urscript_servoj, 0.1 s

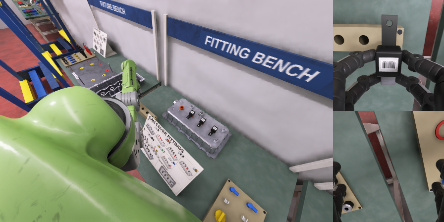R joints 78 -53 93 70 124 142 -18, 147 -492 168, 0 -1 -100, 42 91 0, 126, tips 18 -74 147, 18 74 147, -18 74 147, -18 -74 147. L joints 49 33 46 17 40 -118 -107, 452 631 159, 0 0 -100, 14 99 0, 28, tips 18 22 146, 18 -22 145, -18 -16 145, -18 16 144. Torso joints 841. Base. Head 38 53. Camera 91 47 806, 47 37 -80, 61 -79 0
servoj([1.3527, -0.9170, 1.6274, 1.2147, 2.1705, 2.4834, -0.3151]) # right
rq_move(0) # right
set_thumb([0.018, -0.074, 0.147]) # right
set_index([0.018, 0.074, 0.147]) # right
set_middle([-0.018, 0.074, 0.147]) # right
set_ring([-0.018, -0.074, 0.147]) # right
servoj([0.8620, 0.5684, 0.8084, 0.3011, 0.6984, -2.0672, -1.8742]) # left
rq_move(199) # left
set_thumb([0.018, 0.022, 0.146]) # left
set_index([0.018, -0.022, 0.145]) # left
set_middle([-0.018, -0.016, 0.145]) # left
set_ring([-0.018, 0.016, 0.144]) # left
set_torso([0.841])
set_base([0.000, 0.000, 0.0000])
set_head([0.6616, 0.9248])

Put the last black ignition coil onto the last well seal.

servoj([1.3536, -0.9159, 1.6270, 1.2135, 2.1711, 2.4831, -0.3157]) # right
servoj([0.8612, 0.5632, 0.8168, 0.3005, 0.7019, -2.0733, -1.8703]) # left
rq_move(229) # left
set_thumb([0.018, -0.002, 0.135]) # left
set_index([0.018, 0.012, 0.129]) # left
set_middle([-0.018, 0.011, 0.131]) # left
set_ring([-0.018, -0.011, 0.130]) # left
set_base([0.000, 0.000, -0.0001])
set_head([0.6593, 0.9244])
